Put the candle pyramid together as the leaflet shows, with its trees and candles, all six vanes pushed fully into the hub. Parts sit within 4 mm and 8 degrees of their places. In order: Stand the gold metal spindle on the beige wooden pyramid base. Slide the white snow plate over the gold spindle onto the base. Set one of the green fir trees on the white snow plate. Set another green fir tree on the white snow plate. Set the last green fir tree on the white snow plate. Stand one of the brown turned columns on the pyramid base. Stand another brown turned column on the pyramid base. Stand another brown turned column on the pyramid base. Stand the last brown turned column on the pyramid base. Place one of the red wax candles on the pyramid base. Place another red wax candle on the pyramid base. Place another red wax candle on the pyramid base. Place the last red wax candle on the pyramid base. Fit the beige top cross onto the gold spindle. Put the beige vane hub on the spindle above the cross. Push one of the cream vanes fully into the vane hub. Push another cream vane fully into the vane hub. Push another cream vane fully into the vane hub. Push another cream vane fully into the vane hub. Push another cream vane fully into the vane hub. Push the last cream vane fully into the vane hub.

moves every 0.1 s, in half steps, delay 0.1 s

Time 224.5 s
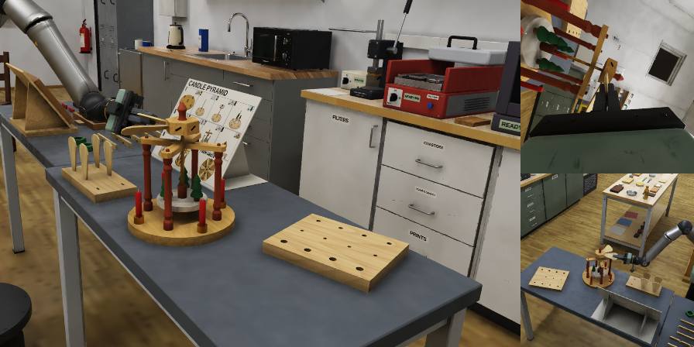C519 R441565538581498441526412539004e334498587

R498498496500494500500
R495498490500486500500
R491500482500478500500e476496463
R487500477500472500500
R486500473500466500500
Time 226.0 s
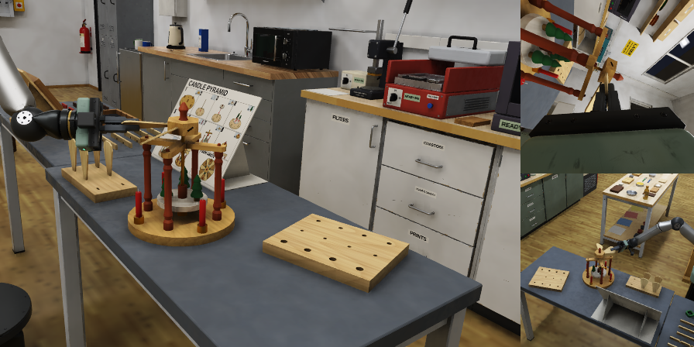C519 R437564519598498520489412545004e323515554

R507500476500472500500
R507500482500478498500
R505500488500486498500
R502500494500494500500
hold
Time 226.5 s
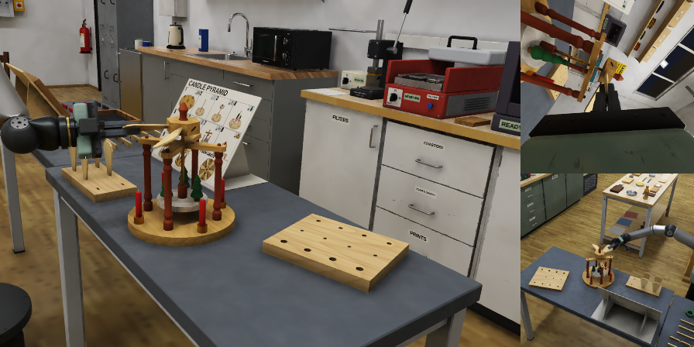C519 R438564514592498540479412542004e326529549

R500500500
hold
R500500500500500500533
hold
R500500500
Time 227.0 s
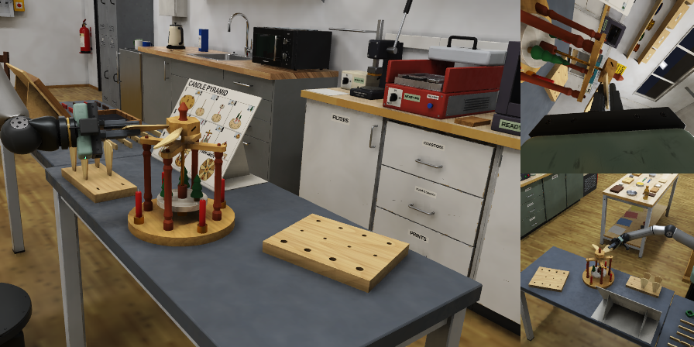C519 R438564514592498540479412542037e326529549

hold
hold
hold
R479500491
R459500482
R445500479498504502500e465466484
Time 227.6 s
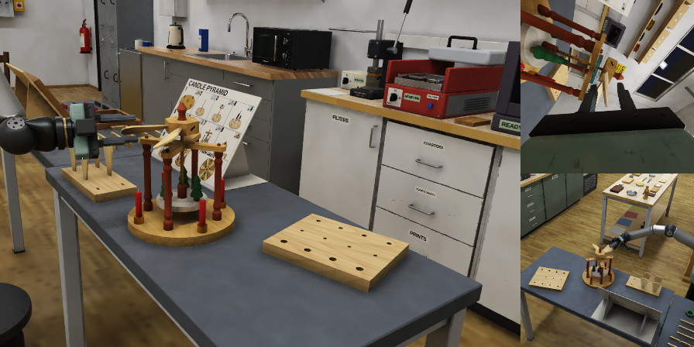C519 R434564512592498540480412542037e324527548

R445502485498508504500e462450494
R454502497498518508500
R468504510497526514500
R477504517497530516500
R481506517497532518494
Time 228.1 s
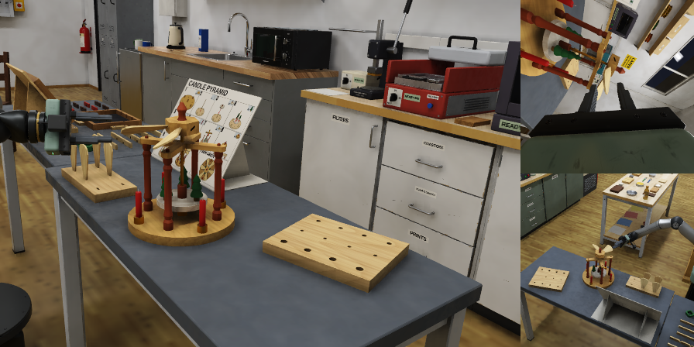C519 R422565512597507522496411546037e315508553

R485508521499532520500
R485508525499530520500
R483508525501530522500
R483506527503530522500
R484506533503530522500
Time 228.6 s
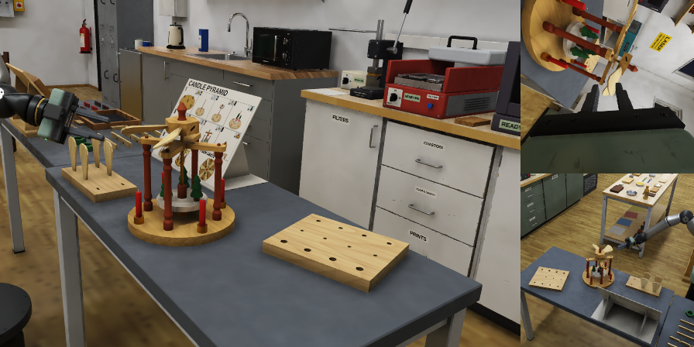C519 R418567518596526493527413542031e312490567

R484510535503528524500
R482510539505528526500
R480510543507526526500
R481510549510524528500
R481510551512522529500
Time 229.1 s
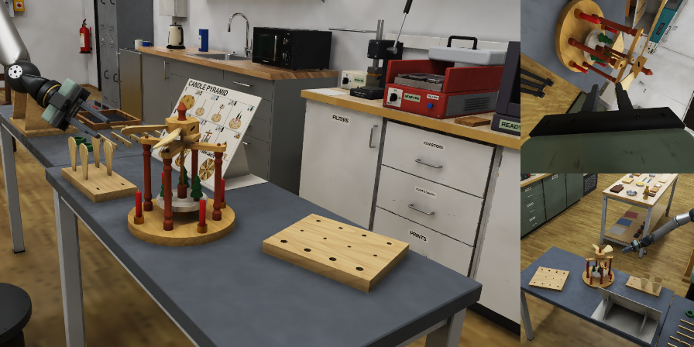C519 R413570528585546474553420529031e311481581

R481512559514518529500
R481514563516514531500
R482514567516510533500
R480514569516504533500
R480516573516498533500e477498475
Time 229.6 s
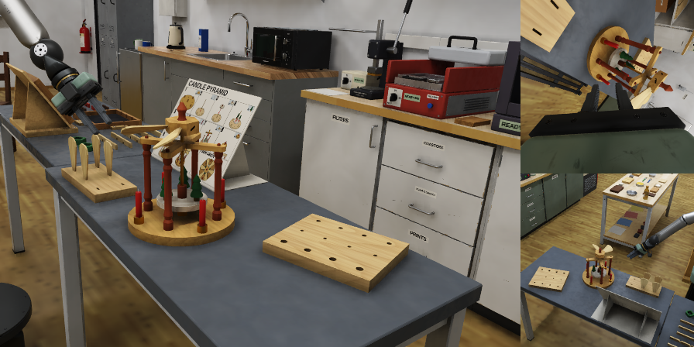C519 R408573546563572471577437510031e307475591

R480516571514492533500
R484516571514484531500
R485514563514480529500
R485516559512478529500
R487516557508476528500
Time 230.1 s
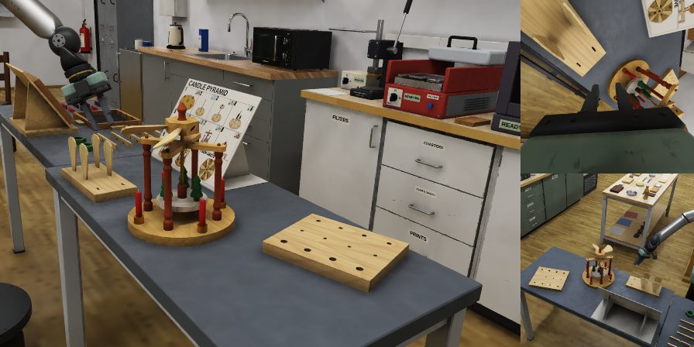C519 R402578566539591489592463516031e304476584

R489516553505474526500
R489516549505472524500
R488516543503472524500
R488516539501472524500
R492516536501470522500
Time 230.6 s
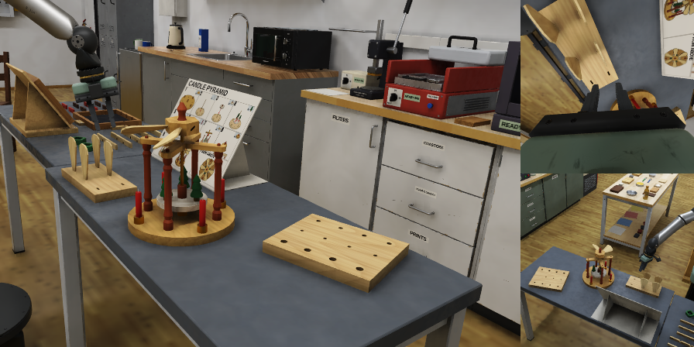C519 R399582579518598500591484539031e309481580

R492518534499468520500
R492520531499470518500
R492524531497472516500
R493530522497478512500
R497530516498486508500
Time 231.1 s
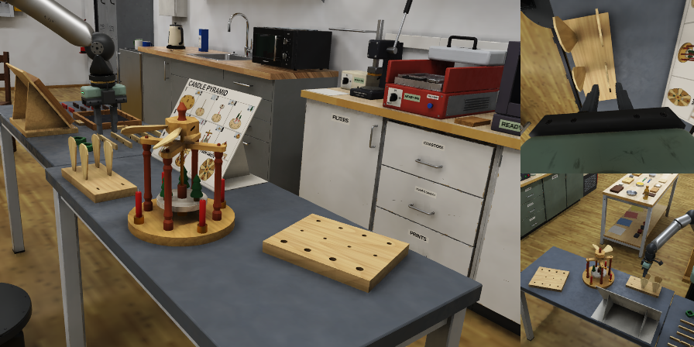C519 R397588587502600500578498562031e317486579

R498520506
R498506502500498500500
hold
hold
hold
R500514500
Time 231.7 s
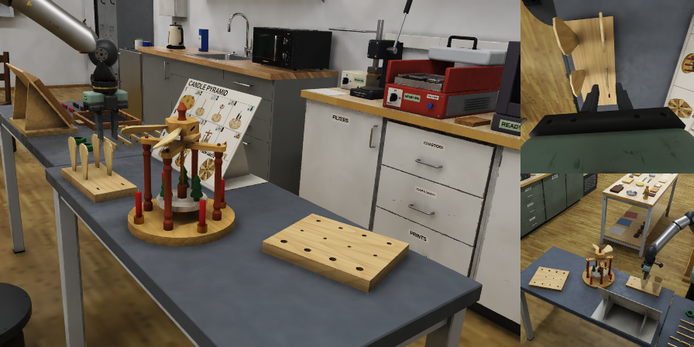C519 R397591588500600500577500564031e318487579

R500530500
R500540500
R498540500
R500538500
R500530500
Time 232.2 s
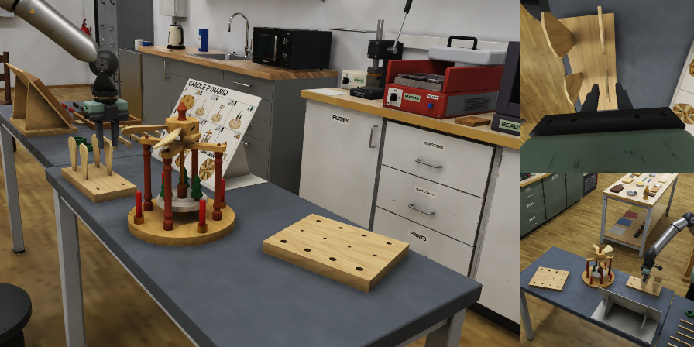C519 R396600588500600500577500564031e322491578

R500516500
hold
hold
R500500500500500500470
hold
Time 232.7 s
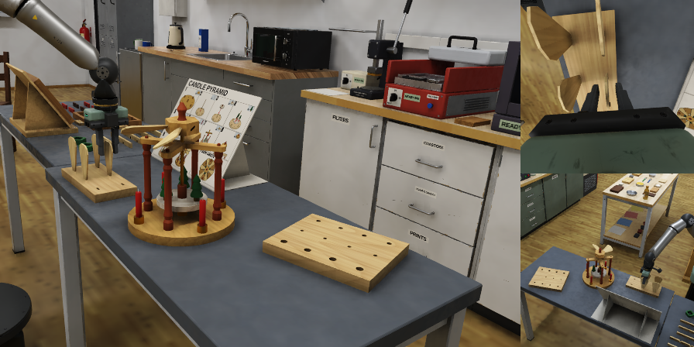C519 R396603588500600500577500564026e323492578

hold
hold
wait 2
R500482500
R500462498500500498500
R502448496497498490500
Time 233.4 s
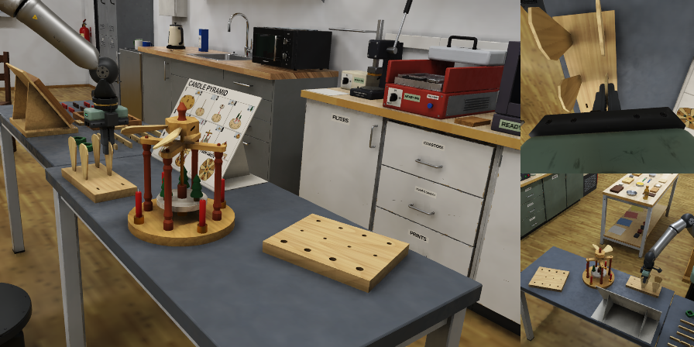C519 R397600588500600500577500564004e321490578

R504446496497496482500
R506448492496496472500
R507452486496496466500
R509454481496498462500
R511458477498500462500
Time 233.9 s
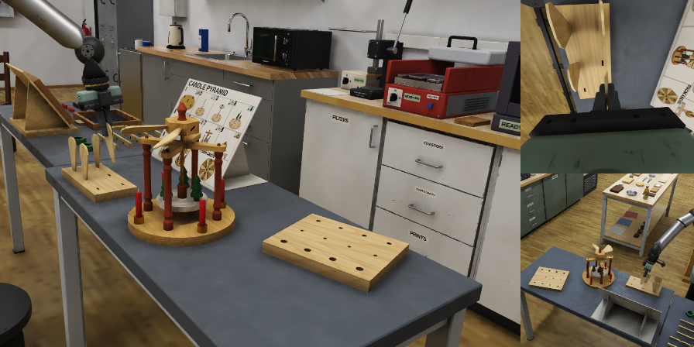C519 R398586585524597497573484567004e307478582

R515460473500502462500
R518462469500506462500
R522466467500508462500
R526470465500508464500
R530476462500510464500
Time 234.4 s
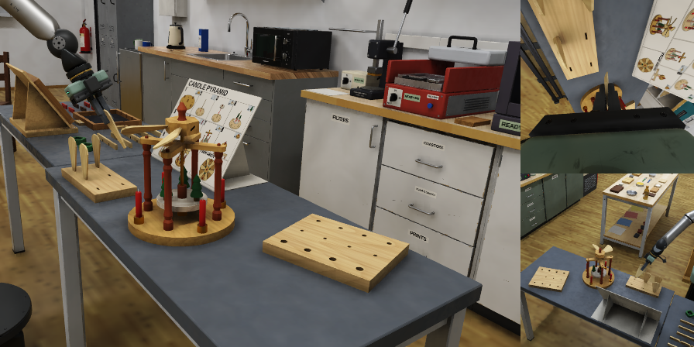C519 R403576577556582495565460564004e297473585

R530478462502514464500
R532480464502514464500
R532480462500516466500
R534482462500518466500
R534482462500520466500
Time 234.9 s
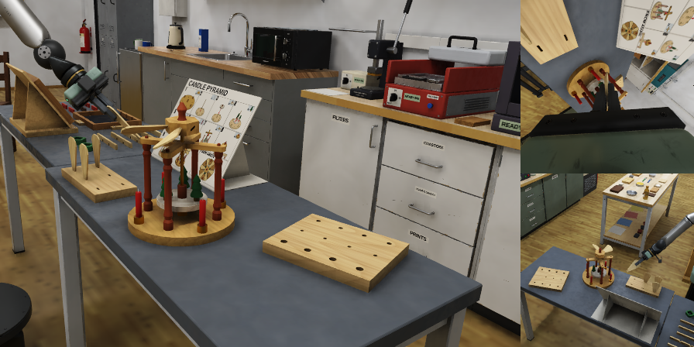C519 R412570567579560486556438555004e304473594

R534486462500522466500
R534488464498522468500
R532490464498522470500
R532490464498524470500
R532492464498526470500
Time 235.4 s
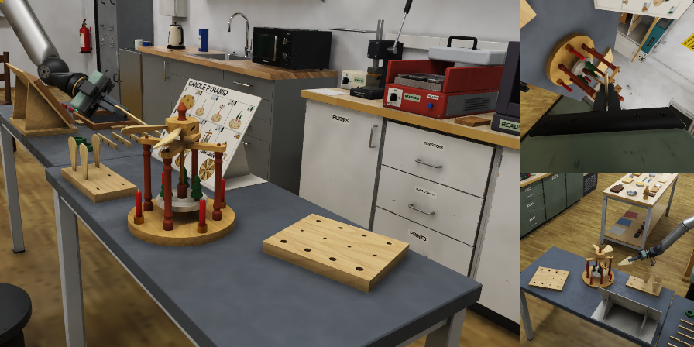C519 R421566557589534469545423545004e315478597

R530492468496526470500
R530492468496526472500e548536499
R530494468497526474500
R532494466497524474500
R534494468495522478500
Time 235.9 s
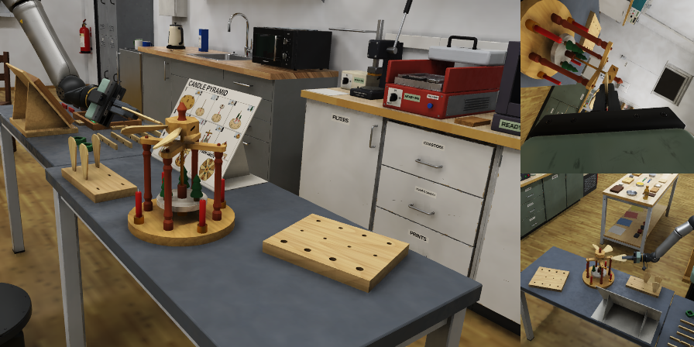C519 R429564548584510447533414538004e329488597

R531496472497514486500
R523500481
R512500491
R504500498500500500500
hold
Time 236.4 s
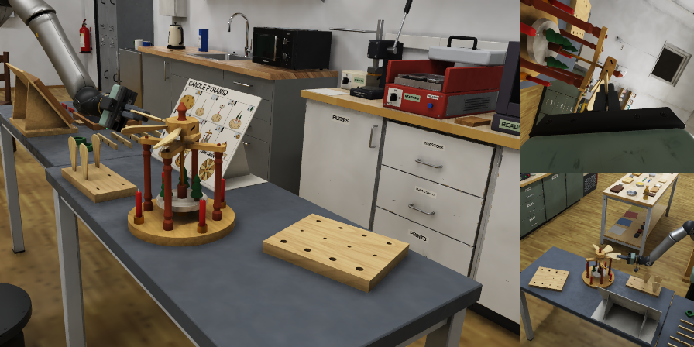C519 R435564542580501440529412537004e334493597

hold
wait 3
R504502498
R506502496
R506502496
R506500496
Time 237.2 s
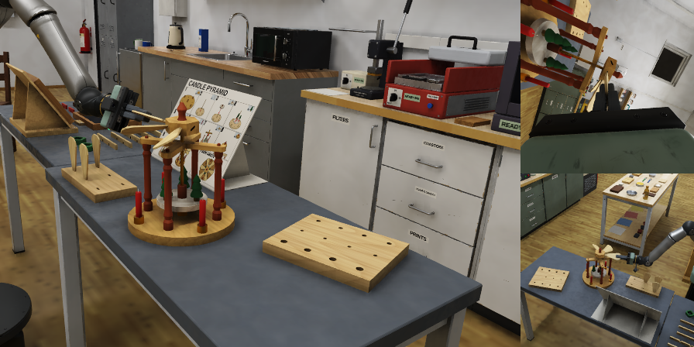C519 R436564541580501440529412537004e334494596

R508500494
R510500493498500502500
R512500491
R512500491500500500500e503508488
R511500489
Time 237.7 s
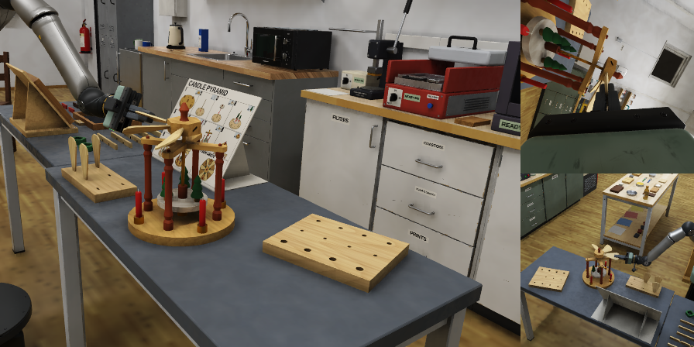C519 R439564540580501440529412537004e335496595

R511500489
hold
hold
R500500500
R502500500
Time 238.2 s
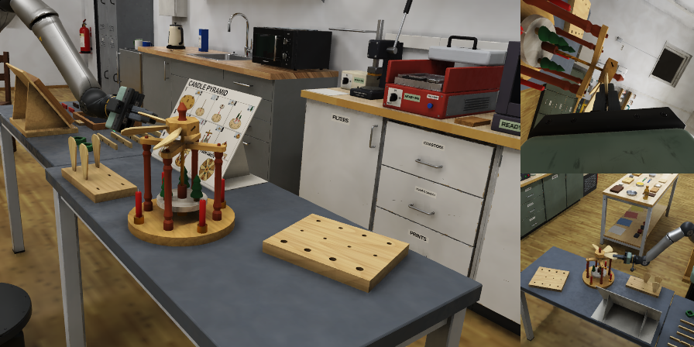C519 R441564538580501440529412537004e336497594

hold
hold
R498500496500492500500
R493500490500486500500
R489500483500478500500
R489500479500470500500
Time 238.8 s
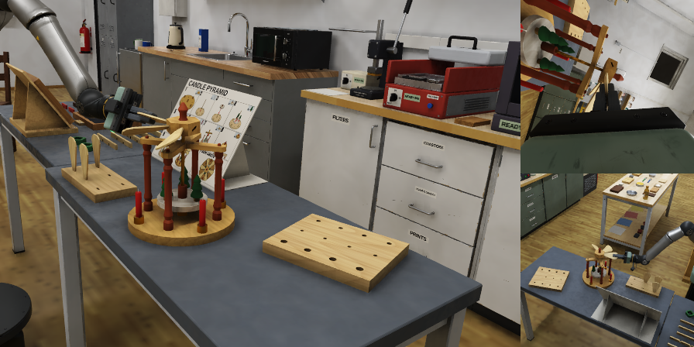C519 R440564537584501446526412539004e334496590

R486500473500466500500
R488500471500464500500
R490500470500462500500
R490500468500462500500
R492500468500462500500
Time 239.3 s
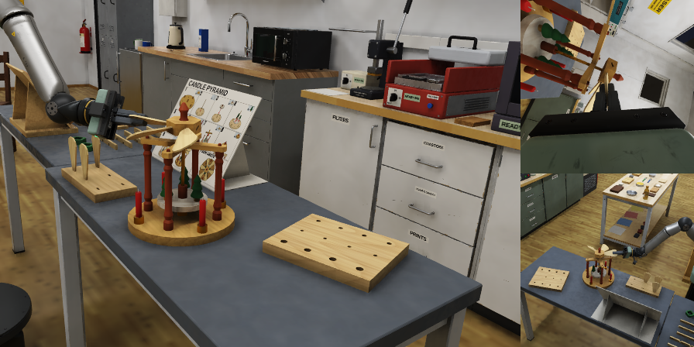C519 R437564530596501473514412545004e328497578

R496500470500462500500
R498500468500462500500
R500500468500462500500
R502500468500462498500
R504500468500464498500
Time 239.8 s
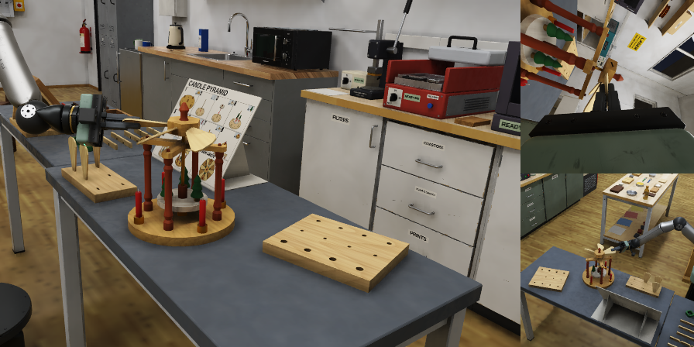C519 R436564522600502508497412547004e326506564

R506502472500466500500
R507500476500470500500
R505500482500478500500
R503500488500486500500
R504500496
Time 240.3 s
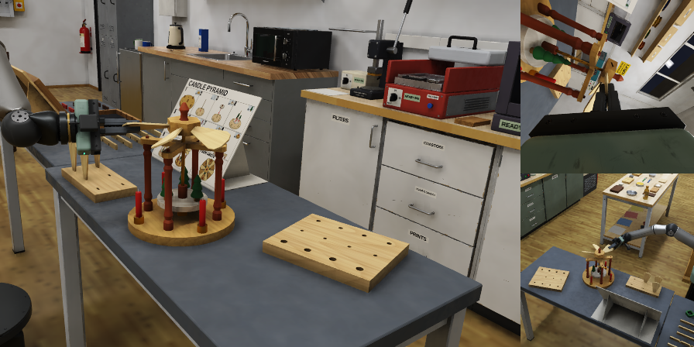C519 R438564514592502539483412544004e329527553

hold
R500500500
hold
R500500500500500500533
hold
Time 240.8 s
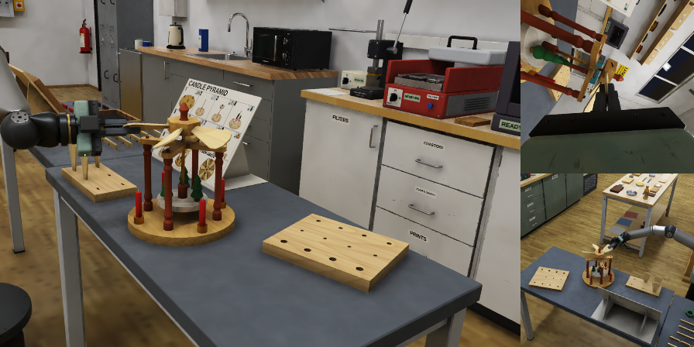C519 R438564514592501540482412544018e329527552

hold
hold
hold
hold
R479500491
R457500482
